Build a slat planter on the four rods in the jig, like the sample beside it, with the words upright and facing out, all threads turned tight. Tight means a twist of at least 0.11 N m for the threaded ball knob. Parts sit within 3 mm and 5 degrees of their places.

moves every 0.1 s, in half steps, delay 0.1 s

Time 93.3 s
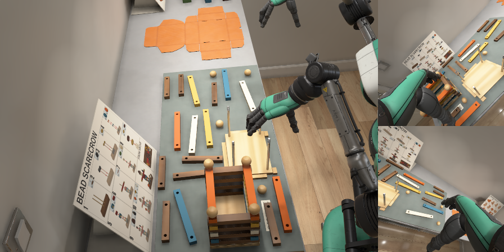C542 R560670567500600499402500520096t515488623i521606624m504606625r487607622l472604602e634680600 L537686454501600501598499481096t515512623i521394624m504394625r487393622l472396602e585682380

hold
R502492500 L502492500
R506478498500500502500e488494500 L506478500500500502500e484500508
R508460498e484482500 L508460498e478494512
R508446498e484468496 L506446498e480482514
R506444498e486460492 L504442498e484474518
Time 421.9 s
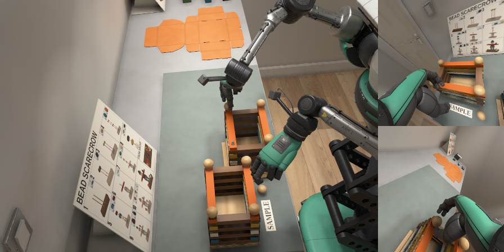C542 R510709516499600499488501599039t513520624i524573625m506574625r491540559l479540554e568647555 L531705434488599512572500570043t515482625i524425625m506424625r490460566l478461559e610661380

R484464592500436500500t501500500r500499503l500500503e540462614 L510544592508446510500e404462584
R482488606500426500500r500500502e548478630 L506556560504466506500e434484560
R482508606500424500500r500500502l500500502e550500636 L504566526e464508530
R482518602500424500500r500500502e554522636 L502574506502496500500e476522512
R482520602500424502500r500501501e562534630 L500576498
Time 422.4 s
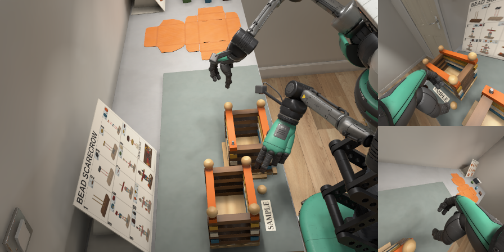C542 R506702538499600498440501580044t515517624i524576625m507577626r490540565l479539559e577642582 L532718453477597509540501591042t515482625i524425625m506424625r490460566l478461559e589654396

R482524604500422500500r500501501e564560626 L500576498
R482522606500422502500e566578616 L500568502
R482524608500424500500 L502558502
R484520596500432500500 L500544500
R486514576500446502500 L500532498
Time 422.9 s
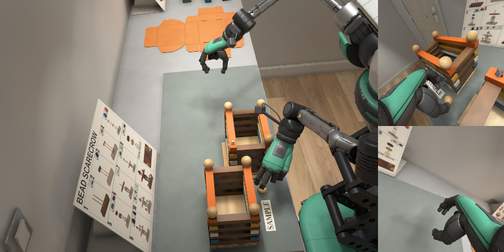C542 R501708564499600498403500524044t515517624i524576625m507577626r490540566l479539560e593656612 L532736453477597510540500592042t515482625i524425625m506424625r490460566l478461559e584661398

R492508546500466502500 L500520498
R496504522502484500500
hold
R500500500500500500500
hold
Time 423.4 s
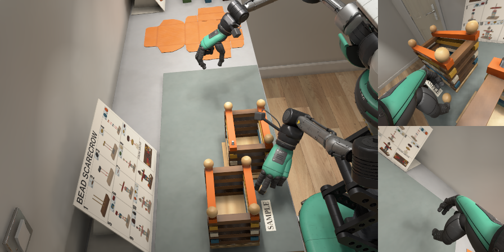C542 R499710575499600498400499497044t515517624i524576625m507577626r490540566l479539560e598663618 L532741452477597510540500592042t515482625i524425625m506424625r490460566l478461559e583663399

L500506500
L500520502
L502528502
L502526500
L500522500e496520496
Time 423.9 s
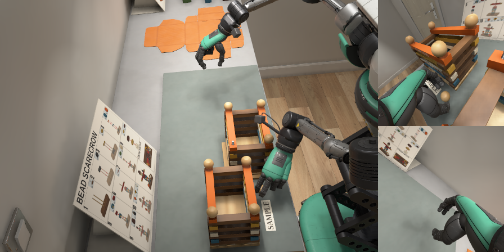C542 R499710575499600498400499497044t515517624i524576625m507577626r490540566l479539560e598663618 L532745453477597510540500592042t515482625i524425625m506424625r490460566l478461559e581665399

L500520500e496526496
L500518500e496524498
L500514500e498510498
L500510500
hold
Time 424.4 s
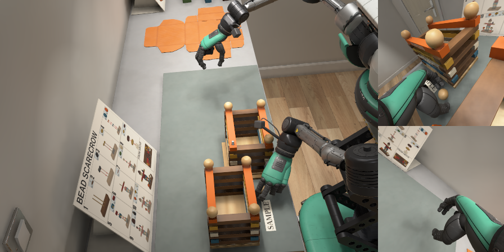C542 R499710575499600498400499497044t515517624i524576625m507577626r490540566l479539560e598663618 L532749453477597510540500592042t515482625i524425625m506424625r490460566l478461559e580670399

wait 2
Lt500497500i500503500m500503500
L500498498t500495500i500505500m500505500
Lt500495500i500505500m500505500
Lt500495500i500505500m500505500
Lt500495500i500505500m500505500
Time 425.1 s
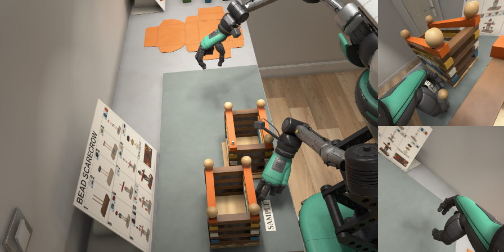C542 R499710575499600498400499497044t515517624i524576625m507577626r490540566l479539560e598663618 L532750452477597510540500592033t515478625i524430625m506429625r490460566l478461559e580670399

Lt500495500i500505500m500505500
Lt500495500i500505500m500505500
Lt500499500i500501500m500505500
Lt500496499i499502499m500501499
Lt500490497i499504498m500503498r500500498l501500499
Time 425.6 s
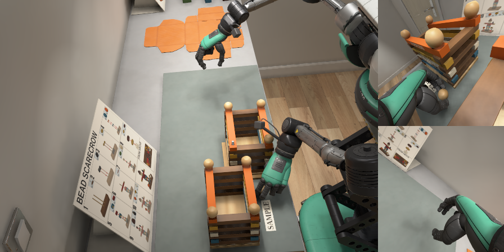C542 R499710575499600498400499497044t515517624i524576625m507577626r490540566l479539560e598663618 L532750452477597510540500592025t515474625i524435626m506435626r490460566l478461559e580670399

Lt501483495i499507498m500505497r500500497l501500497
Lt501483495i499508498m500507497
Lr500500497l501500497
Lt501486496i499509498m499508497r500500497
Ll500500498
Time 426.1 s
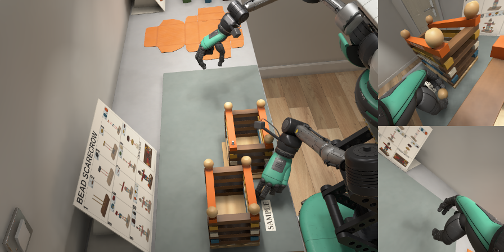C542 R499710575499600498400499497044t515517624i524576625m507577626r490540566l479539560e598663618 L532750452477597510540500592022t515472624i524435625m506435625r490460563l479461556e580670399

L500496500r500500497l500500498
L502472500
L502440500t502485496r500499497l500499498
L500410500
L500392500e526454488
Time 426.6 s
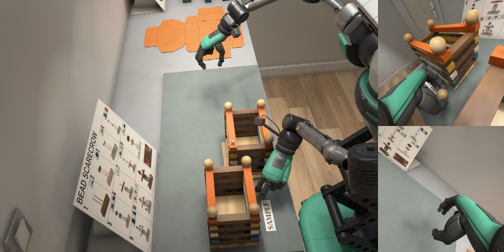C542 R499710575499600498400499497044t515517624i524576625m507577626r490540566l479539560e598663618 L532744453477597510540500592022t515472624i524435625m506435625r490460559l479460553e582668398

L500382500r499499498l500499499e528452488
L500380502500500500500e526454494
L494384506500502500500e520460500
L484392516500506500500r500498499l500499499e512460508
L462414538500516500500
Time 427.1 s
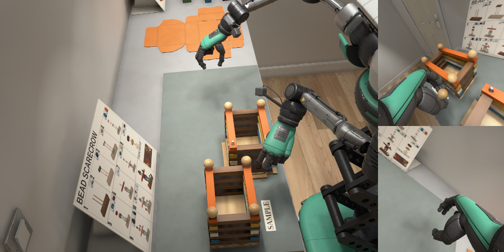C542 R499710575499600498400499497044t515517624i524576625m507577626r490540566l479539560e598663618 L531713453477597511541500591022t515472624i524435625m506435625r490458556l478459551e589655396

L438442562500526500500
R500500500 L424482578500532500500
L422514580500534500500
L438536562500528502500e464508544
L460538538500518502500e476510528
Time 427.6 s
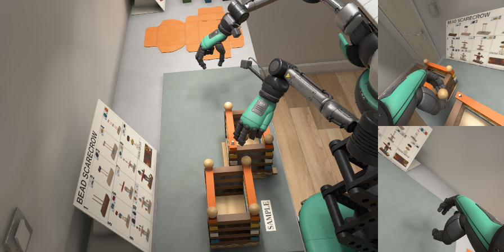C542 R499710575499600498400499497044t515517624i524576625m507577626r490540566l479539560e598663618 L517704468481597515559499581022t515472624i524435625m506435625r490457556l478458551e581653406

L482526518
hold
hold
hold
L500502500
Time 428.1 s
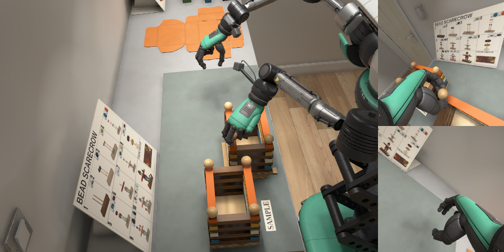C542 R499710575499600498400499497044t515517624i524576625m507577626r490540566l479539560e598663618 L512709473481597516565500576022t515472624i524435625m506435625r490457556l478458551e578654410

L500506498
L500510498
L500508498
L500506500
L500504500
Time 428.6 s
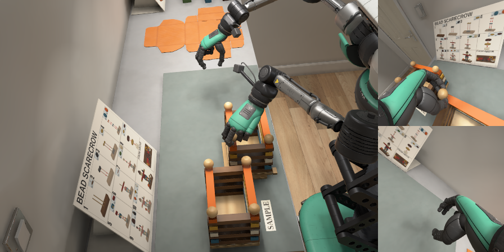C542 R499710575499600498400499497044t515517624i524576625m507577626r490540566l479539560e598663618 L511711473481597516565500576022t515472624i524435625m506435625r490457556l478458551e578655410

L502504500
L502504500
hold
hold
L500500500
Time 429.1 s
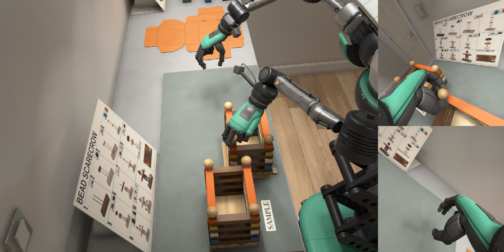C542 R499710575499600498400499497044t515517624i524576625m507577626r490540566l479539560e598663618 L511712473481597516565500576022t515472624i524435625m506435625r490457556l478458551e577655410

hold
Li498509497m501506498
L500500500
L500504500
L500506500
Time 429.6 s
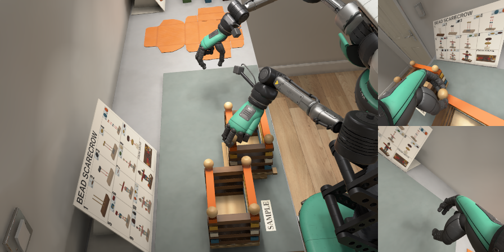C542 R499710575499600498400499497044t515517624i524576625m507577626r490540566l479539560e598663618 L511712473481597516565500576022t515472624i524435625m507435625r490457556l478458551e577655410

L500508500
L500506500
L502506500
L502504500
hold
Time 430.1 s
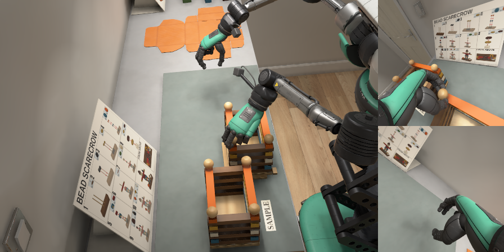C542 R499710575499600498400499497044t515517624i524576625m507577626r490540566l479539560e598663618 L511714473481597516565500576022t515472624i524435625m507435625r490457556l478458551e577656410

hold
L500502500500528498500
L498502498500558498500e530508450
L498502498500584500500
L498502498500598500500t502486496i499508498
L498502498500604500500
